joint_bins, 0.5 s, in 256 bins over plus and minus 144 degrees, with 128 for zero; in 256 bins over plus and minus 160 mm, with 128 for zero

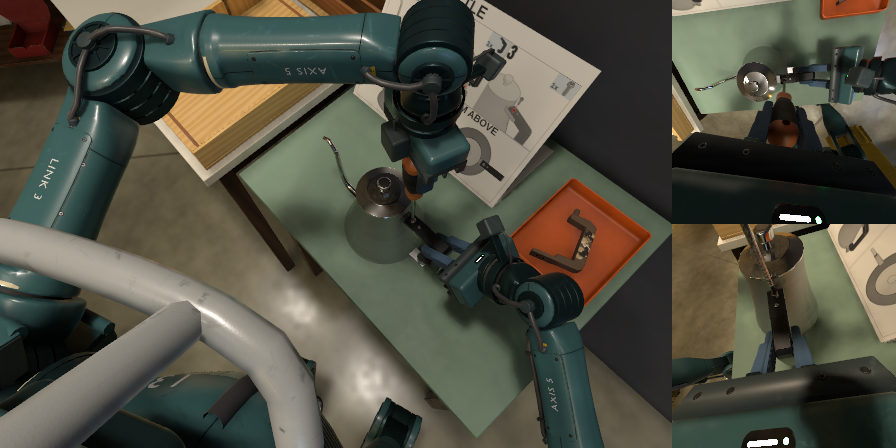R joints 12 30 -22 114 -115 67 -36, 438 -82 122, 30 73 -61, 92 -38 0, 22. L joints 103 8 -90 82 -78 94 31, 454 -29 306, 1 0 -100, -68 -73 -1, 31. Torso joints 405. Base. Camera 181 -96 782, 32 26 -91, 42 -90 -11

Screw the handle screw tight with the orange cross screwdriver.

128 128 128 128 128 128 128 0 126 128 131 127 125 130 72 3 128 128 128 128
